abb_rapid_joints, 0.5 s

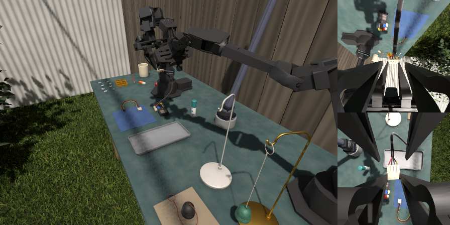R joints 47 -4 82 14 89 135, 282 -162 297, -4 32 -95, 100 6 -2, 23. L joints 64 27 49 21 57 -26, 280 -121 311, 5 -77 -63, 100 6 0, 40. Camera 619 479 526, -44 -73 -53, -85 52 -1
T_ROB_R: MoveAbsJ [46.6,-3.7,82.4,14.1,89.1,134.5], vmax, fine, tool0;
T_ROB_R: g_MoveTo 22.6;
T_ROB_L: MoveAbsJ [64.1,27.4,48.5,20.6,57.3,-25.9], vmax, fine, tool0;
T_ROB_L: g_MoveTo 40.0;

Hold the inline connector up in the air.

T_ROB_R: g_MoveTo 17.9;
T_ROB_L: MoveAbsJ [64.7,30.0,46.8,19.8,56.7,-25.8], vmax, fine, tool0;
